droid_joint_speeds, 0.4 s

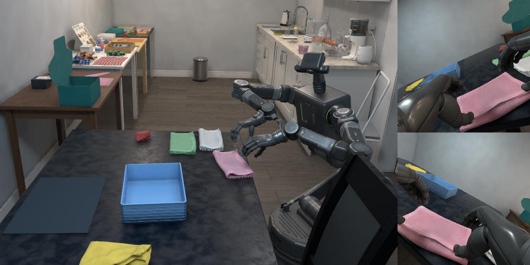R joints 110 19 -98 119 30 -88 114, 541 35 859, 41 22 -89, 91 -10 40, 52, tips 15 14 124, 21 80 125, 4 80 126, -13 80 122, -28 83 109. L joints 85 65 -70 128 38 -53 71, 554 178 859, 36 -30 -88, -91 10 -40, 52, tips 15 -14 124, 21 -80 125, 4 -80 125, -13 -81 122, -28 -83 109. Torso joints 133. Base. Camera 1349 1698 1632, -31 -88 -37, -95 32 2

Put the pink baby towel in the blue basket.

[-0.18, 0.01, -0.11, -0.06, -0.20, 0.09, 0.04, 0.44, 0.000, -0.003, 0.000, 0.000, 0.000, 0.000, 0.000, 0.000, 0.000, 0.000, 0.000, 0.000, 0.000, 0.003, 0.000, -0.22, -0.06, -0.05, -0.06, -0.26, 0.07, 0.10, 0.45, 0.000, 0.000, 0.000, 0.000, 0.000, 0.000, 0.000, 0.000, 0.000, 0.000, 0.000, 0.000, 0.000, 0.000, 0.000, -0.001, 0.000, 0.000, 0.000]
